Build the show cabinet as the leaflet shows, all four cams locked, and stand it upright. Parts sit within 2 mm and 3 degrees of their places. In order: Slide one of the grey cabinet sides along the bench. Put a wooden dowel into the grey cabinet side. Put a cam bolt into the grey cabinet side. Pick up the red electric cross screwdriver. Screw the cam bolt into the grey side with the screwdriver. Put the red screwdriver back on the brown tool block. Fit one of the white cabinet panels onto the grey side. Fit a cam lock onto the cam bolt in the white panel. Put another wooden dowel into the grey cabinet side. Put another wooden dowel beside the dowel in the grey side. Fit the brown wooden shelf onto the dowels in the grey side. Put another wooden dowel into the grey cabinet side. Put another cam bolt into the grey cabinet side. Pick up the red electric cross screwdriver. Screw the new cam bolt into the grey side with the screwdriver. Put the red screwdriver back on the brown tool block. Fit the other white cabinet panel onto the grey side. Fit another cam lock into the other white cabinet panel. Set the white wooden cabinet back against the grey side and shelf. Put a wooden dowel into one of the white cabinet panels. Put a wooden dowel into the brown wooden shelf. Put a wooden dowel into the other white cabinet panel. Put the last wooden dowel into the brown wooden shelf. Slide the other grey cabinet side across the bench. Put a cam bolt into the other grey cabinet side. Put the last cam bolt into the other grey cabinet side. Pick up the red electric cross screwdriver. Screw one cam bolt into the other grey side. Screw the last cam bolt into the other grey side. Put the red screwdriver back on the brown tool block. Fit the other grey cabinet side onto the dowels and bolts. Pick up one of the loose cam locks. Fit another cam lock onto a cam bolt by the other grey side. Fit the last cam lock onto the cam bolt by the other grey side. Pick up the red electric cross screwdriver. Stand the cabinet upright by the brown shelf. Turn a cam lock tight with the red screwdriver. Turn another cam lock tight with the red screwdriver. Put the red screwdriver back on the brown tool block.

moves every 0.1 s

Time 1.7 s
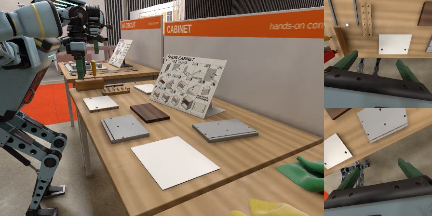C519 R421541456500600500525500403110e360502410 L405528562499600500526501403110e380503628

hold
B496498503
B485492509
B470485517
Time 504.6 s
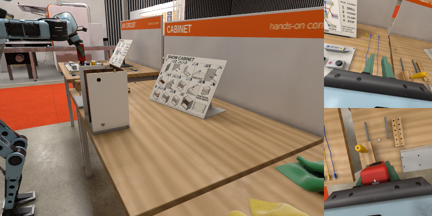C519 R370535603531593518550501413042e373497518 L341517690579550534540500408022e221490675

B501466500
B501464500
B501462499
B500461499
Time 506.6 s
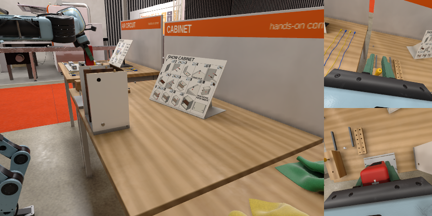C519 R402535546531593519550501413042e403497462 L373517633579550534539500408022e252490620

hold
hold
hold
hold
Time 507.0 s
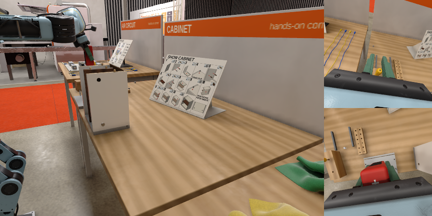C519 R402535547531593518550501413042e403497463 L373517633579550534539500408022e252490620

R500499498 L500500499500500501478
R499501493500496500500 L501502495502502504500
R498504485500492500500 L504505489505505508500
R497509471499485500500 L508511479508509516500
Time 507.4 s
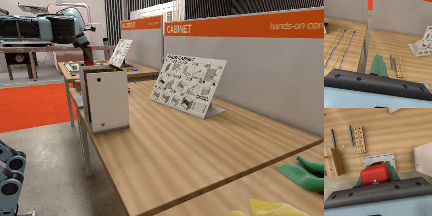C519 R401536544530593520555501416042e405498459 L373518631577554533536505407000e254490621

R496513459499479501500 L510517472510514522500
R495515453499476501500 L511525467510518525500
R494515454498476501500 L511531465509521526500
R495511465498482500500e504505459 L511534465507523525500e541488498
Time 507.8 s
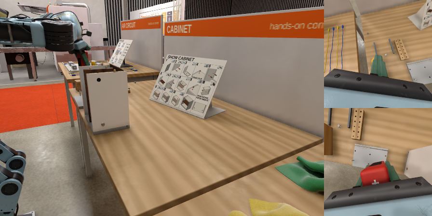C519 R400542527523594527576500435042e410503437 L378526620564572526511524404000e269485622

R497507478499489500500e501501475 L510535466505525523500e541490496
R498503490500494501500e500500488 L510534466502528521500e539495494
L510535465499529519500
R500499500500500500500 L510533466497530516500
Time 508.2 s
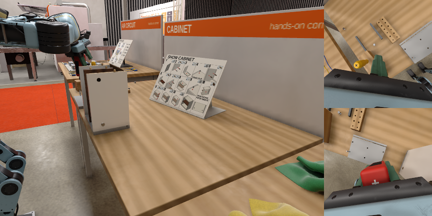C519 R399545519518594529585500448042e411504430 L382541605544589508465526410000e286483619

L509533466494532514500
L509531466492532511500
L509530466490532509500
L510530467488532506500e532523487
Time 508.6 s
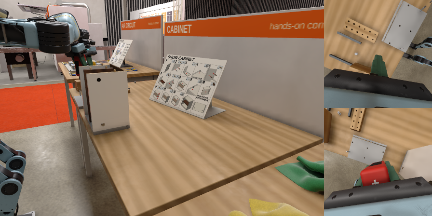C519 R399545519518594529585500448042e411504430 L387557588521596480421505439000e301490616

L510530467486532503500e531527485
L509530468484531500500e529532483
L508532468482530498500
L509536470481528496500
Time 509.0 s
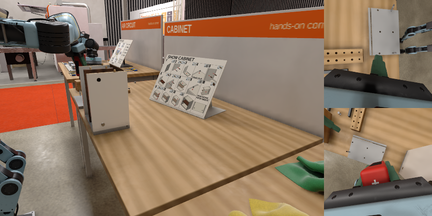C519 R399545519518594529585500448042e411503430 L391568576506589455403494476000e314504608

R500499500 L509539472482525495500
L506539479486519495500
L504536487491512496500
L502530495496505498500
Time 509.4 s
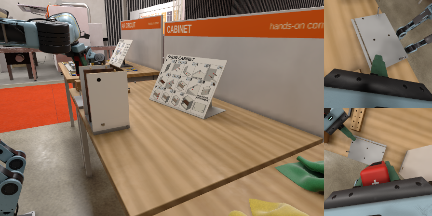C519 R399545519518594529585500448042e411503430 L394586565493575434401499511000e325520595

L500523499
L500514501
L500509501
L500510501501500500500
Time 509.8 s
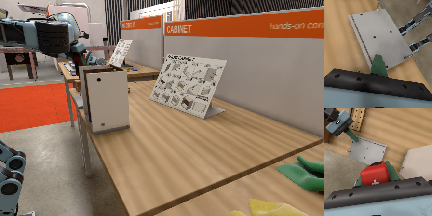C519 R398544519518594529585500448042e411503430 L394591564492574433401501512000e327524591

hold
hold
hold
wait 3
R502499502
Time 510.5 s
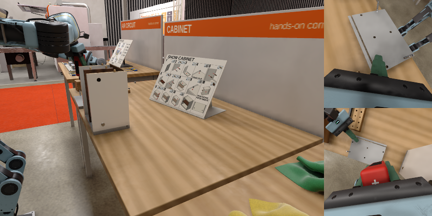C519 R399544519518594529585500448042e411504430 L394591564492573432401501512000e327524590

hold
hold
hold
R502504504
R503508507
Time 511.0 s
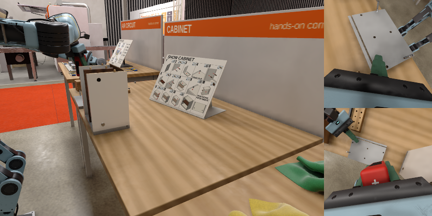C519 R399546520518594529585500448042e411504431 L394591564492573432401501512000e327524590

hold
R502501502
hold
hold
hold
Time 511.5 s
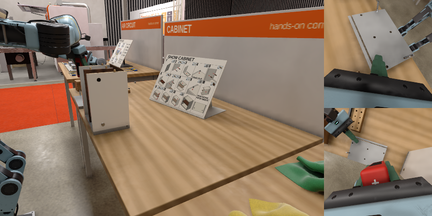C519 R399547521518594529585500448042e410505432 L394591564492573432401501512000e327524590

R501503500
R500506499501500501500
R500508499
R501509500
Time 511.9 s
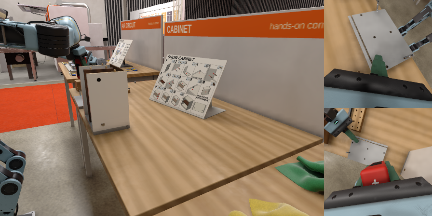C519 R399548520518594530585501448042e410506430 L394591564492573433401501512000e327524590

R501513501
R501517501
R501518501
R501517500
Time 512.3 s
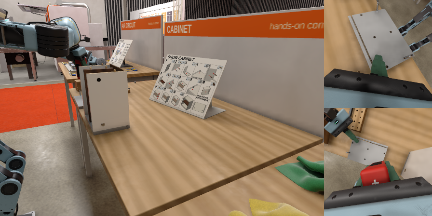C519 R399549521518593531586501448042e410507430 L394591564493574433401501512000e328524590

R501518500
hold
R502518501
hold
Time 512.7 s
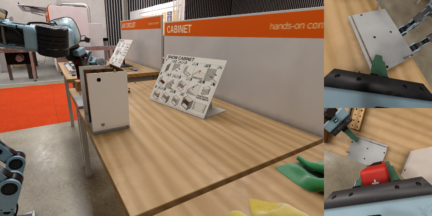C519 R399549520518594530586500448042e410507430 L394591564493574433401501512000e327524590

hold
R502517501
R502517501
R502517501
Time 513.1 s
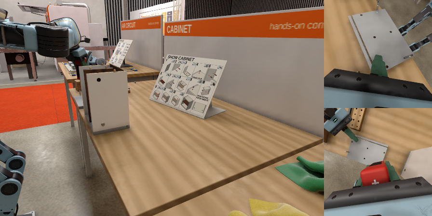C519 R399550520518594530586500449042e410507430 L394591564493574433401501512000e327524590

R502517501
hold
R502517501
hold
